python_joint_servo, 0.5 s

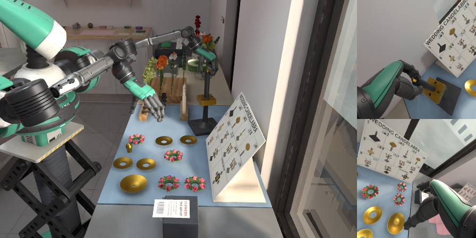R joints 114 20 -87 110 -106 93 -91, 428 48 294, 0 0 -100, 100 0 0, 96, tips 15 -12 123, 21 106 124, 4 106 125, -13 107 122, -28 104 102. L joints 119 81 -98 79 91 -68 0, 525 532 296, 3 0 -100, -100 -2 -3, 18, tips 16 -30 124, 24 -65 126, 6 -63 125, -10 -42 56, -22 -41 52. Torso joints 294. Base. Camera 835 -762 743, -30 84 -46, 94 34 1
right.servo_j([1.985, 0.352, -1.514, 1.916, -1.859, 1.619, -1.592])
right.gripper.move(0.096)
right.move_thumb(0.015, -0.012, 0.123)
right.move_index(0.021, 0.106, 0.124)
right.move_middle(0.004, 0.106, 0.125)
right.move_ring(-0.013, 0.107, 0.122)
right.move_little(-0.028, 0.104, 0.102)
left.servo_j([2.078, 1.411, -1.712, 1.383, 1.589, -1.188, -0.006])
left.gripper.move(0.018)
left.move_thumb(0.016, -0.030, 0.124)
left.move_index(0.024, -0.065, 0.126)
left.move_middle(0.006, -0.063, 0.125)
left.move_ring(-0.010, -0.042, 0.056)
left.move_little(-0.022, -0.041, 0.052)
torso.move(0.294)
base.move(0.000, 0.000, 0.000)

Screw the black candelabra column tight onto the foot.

right.servo_j([1.985, 0.351, -1.514, 1.920, -1.859, 1.621, -1.589])
left.servo_j([1.958, 1.135, -1.632, 0.749, 2.132, -1.544, -1.138])
left.gripper.move(0.003)
left.move_thumb(0.014, -0.041, 0.121)
left.move_index(0.023, -0.058, 0.124)
left.move_middle(0.006, -0.057, 0.123)
left.move_ring(-0.011, -0.044, 0.055)
left.move_little(-0.021, -0.041, 0.051)
